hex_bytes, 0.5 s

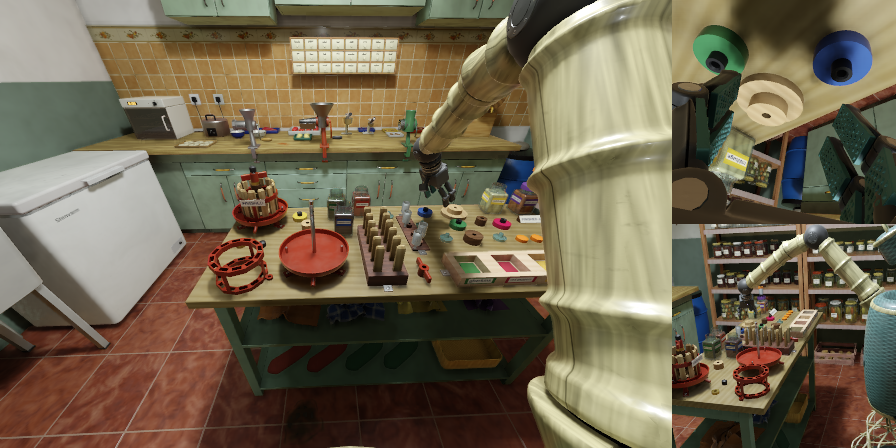R 398 381 783, 47 85 24, -46 0 89, 76. Base. Head -9 33. Camera 488, 0 54 84, 100 0 0

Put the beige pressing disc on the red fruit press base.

5617CEB179E368EA82528800800800800800
